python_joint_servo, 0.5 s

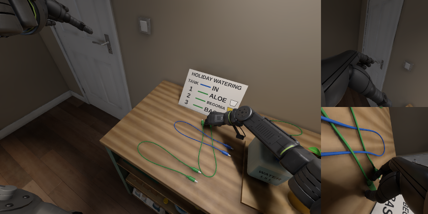R joints 63 17 -75 45 107 -45 -103, 662 -62 12, 48 8 -88, -16 99 0, 14, tips 12 20 104, 13 58 105, 5 37 62, -8 34 55, -18 33 50. L joints 29 124 5 139 65 -67 140, 430 340 507, 82 -17 -55, -36 -90 -25, 81, tips 13 10 103, 18 -89 104, 3 -89 105, -11 -90 102, -24 -88 86. Torso joints 787. Base. Head 19 44. Camera 131 28 601, 68 23 -70, 32 -95 0
right.servo_j([1.093, 0.304, -1.313, 0.790, 1.867, -0.782, -1.793])
right.gripper.move(0.014)
right.move_thumb(0.012, 0.020, 0.104)
right.move_index(0.013, 0.058, 0.105)
right.move_middle(0.005, 0.037, 0.062)
right.move_ring(-0.008, 0.034, 0.055)
right.move_little(-0.018, 0.033, 0.050)
left.servo_j([0.511, 2.168, 0.080, 2.426, 1.138, -1.163, 2.436])
left.gripper.move(0.081)
left.move_thumb(0.013, 0.010, 0.103)
left.move_index(0.018, -0.089, 0.104)
left.move_middle(0.003, -0.089, 0.105)
left.move_ring(-0.011, -0.090, 0.102)
left.move_little(-0.024, -0.088, 0.086)
torso.move(0.787)
base.move(0.000, 0.000, 0.000)
head.move(0.330, 0.774)

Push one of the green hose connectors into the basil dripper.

right.servo_j([1.089, 0.294, -1.308, 0.770, 1.869, -0.783, -1.808])
right.gripper.move(0.006)
right.move_thumb(0.013, 0.025, 0.104)
right.move_index(0.013, 0.049, 0.105)
right.move_ring(-0.008, 0.034, 0.056)
left.servo_j([0.502, 2.170, 0.084, 2.423, 1.135, -1.161, 2.438])
